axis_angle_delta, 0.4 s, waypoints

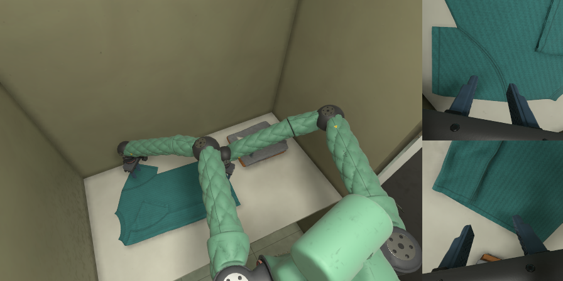R 695 112 164, 5 0 -100, 60 80 3, 59. L 851 595 124, -11 -1 -99, -88 46 9, 44. Base. Camera 3 315 1404, 60 -12 -79, -23 -97 -2

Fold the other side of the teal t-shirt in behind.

right position: 11.7 -0.4 -2.1; rotation: 0.02 0.08 -1.00 27.8; gripper: 4.4
left position: 4.7 0.4 -1.7; rotation: 0.09 -0.21 0.97 23.0
base: 0.0 0.0 0.0
